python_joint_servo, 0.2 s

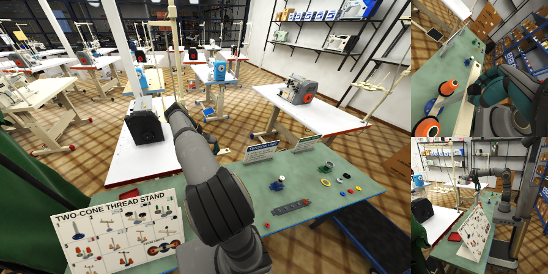R joints 97 -17 97 97 -18 94 112, 389 -27 357, 1 0 -100, -37 -93 0, 26, tips 13 20 104, 18 59 106, 3 57 106. Torso joints 573. Base. Camera 19 129 775, 71 -27 -64, -36 -93 0
arm.servo_j([1.685, -0.294, 1.700, 1.702, -0.311, 1.638, 1.952])
arm.gripper.move(0.026)
arm.move_thumb(0.013, 0.020, 0.104)
arm.move_index(0.018, 0.059, 0.106)
arm.move_middle(0.003, 0.057, 0.106)
torso.move(0.573)
base.move(0.000, 0.000, 0.000)

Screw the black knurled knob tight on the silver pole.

arm.servo_j([1.205, -0.239, 1.292, 1.829, -0.412, 1.475, 1.754])
arm.gripper.move(0.029)
arm.move_thumb(0.013, 0.018, 0.104)
arm.move_index(0.018, 0.060, 0.106)
arm.move_middle(0.003, 0.059, 0.106)
